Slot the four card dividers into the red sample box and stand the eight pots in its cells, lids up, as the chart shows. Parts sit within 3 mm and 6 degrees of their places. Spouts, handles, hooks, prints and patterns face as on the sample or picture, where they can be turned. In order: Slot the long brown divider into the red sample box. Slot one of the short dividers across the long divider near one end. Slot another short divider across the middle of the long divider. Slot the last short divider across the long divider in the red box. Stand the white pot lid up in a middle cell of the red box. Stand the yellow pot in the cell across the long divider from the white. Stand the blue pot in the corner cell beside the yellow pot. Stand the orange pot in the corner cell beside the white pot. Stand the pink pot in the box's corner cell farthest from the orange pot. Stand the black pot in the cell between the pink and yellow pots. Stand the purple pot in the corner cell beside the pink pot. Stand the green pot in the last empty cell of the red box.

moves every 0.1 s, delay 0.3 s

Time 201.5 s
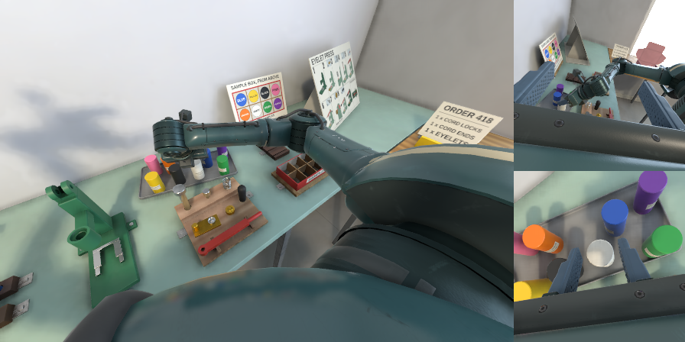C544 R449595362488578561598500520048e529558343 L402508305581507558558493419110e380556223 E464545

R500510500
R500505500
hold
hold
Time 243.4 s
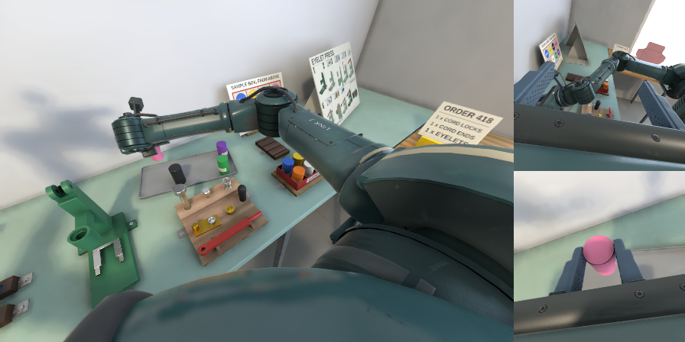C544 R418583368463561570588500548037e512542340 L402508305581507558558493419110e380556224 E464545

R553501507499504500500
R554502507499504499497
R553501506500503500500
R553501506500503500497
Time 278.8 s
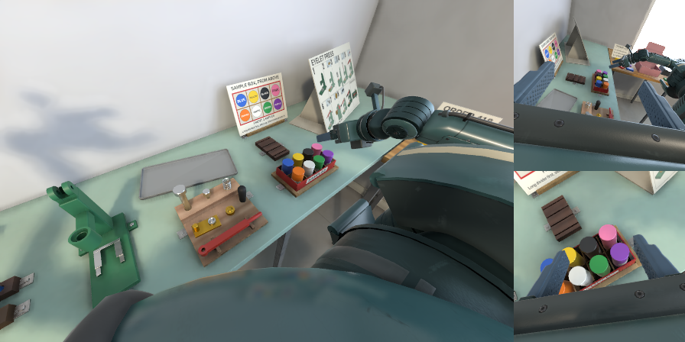C544 R558576366479566572596500529085e621542272 L402509305581507558558493419110e380557223 E464545

hold
hold
hold
hold
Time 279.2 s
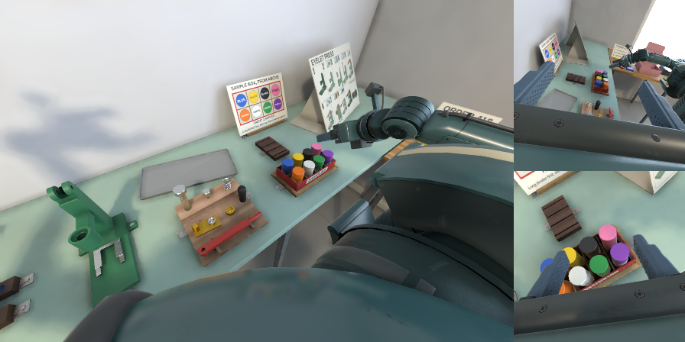C544 R558576366479566572596500528085e621542272 L402509305581507558558493419110e380557223 E464545

done
